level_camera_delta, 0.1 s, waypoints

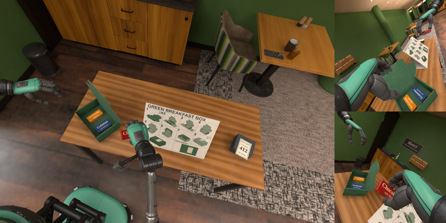R -101 700 270, -27 90 34, -28 -41 87, 36, tips 15 21 125, 20 72 125, 4 71 125, -13 67 121, -28 68 110. L -477 699 431, 44 90 6, -81 42 -40, 60, tips 15 -9 125, 21 -84 126, 4 -84 125, -12 -84 122, -27 -87 109. Base. Camera 1065, 8 87 48, 100 -9 0

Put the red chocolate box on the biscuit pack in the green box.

R501501501500500500486t499511498i501495499m500495499r500500501l500500500 L501500501500501500501t500500500i500500500m500499500r500500500 B496575457
